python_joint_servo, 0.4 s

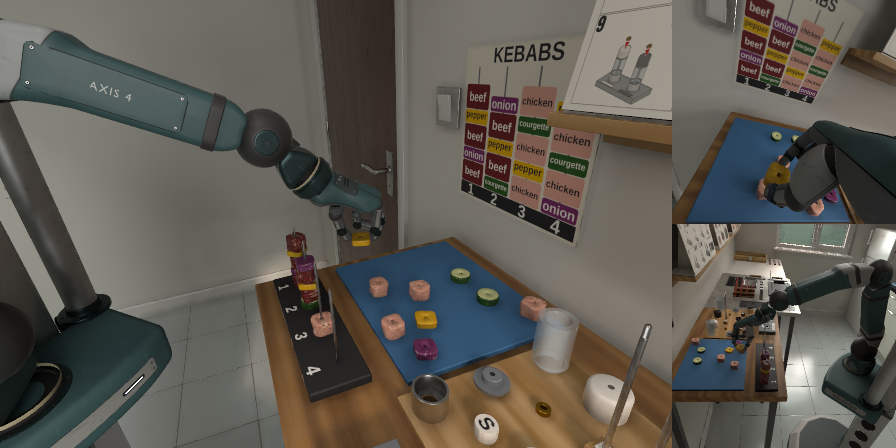R joints -43 6 111 22 31, 437 396 134, -11 32 -94, 95 32 0, 16, tips 15 25 124, 15 68 125, 7 44 64. Torso joints 584. Base. Camera 654 -104 406, -42 81 -41, 90 43 -9
arm.servo_j([-0.754, 0.108, 1.930, 0.380, 0.539])
arm.gripper.move(0.016)
arm.move_thumb(0.015, 0.025, 0.124)
arm.move_index(0.015, 0.068, 0.125)
arm.move_middle(0.007, 0.044, 0.064)
torso.move(0.584)
base.move(0.000, 0.000, 0.000)

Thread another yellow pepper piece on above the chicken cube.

arm.servo_j([-0.654, -0.125, 2.077, 0.475, 0.533])
arm.gripper.move(0.001)
arm.move_thumb(0.016, 0.030, 0.123)
arm.move_index(0.016, 0.062, 0.124)
